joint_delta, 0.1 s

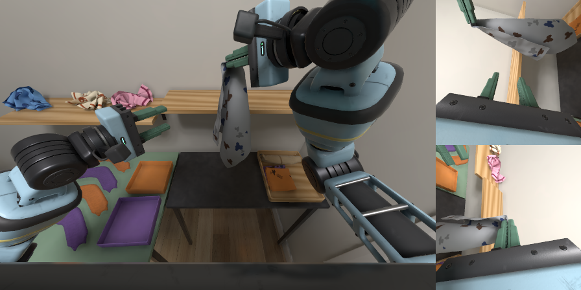R joints 79 6 -25 122 36 -102 -62, 469 -31 605, 77 53 -34, 29 18 94, 2. L joints 39 43 -16 144 44 -55 -66, 428 141 483, 76 -64 -8, -5 6 -100, 40. Torso joints 509. Base. Head 0 42. Camera 108 0 681, 74 0 -67, 0 -100 0

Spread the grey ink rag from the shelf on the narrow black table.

R500500500500500500500502 B500500500
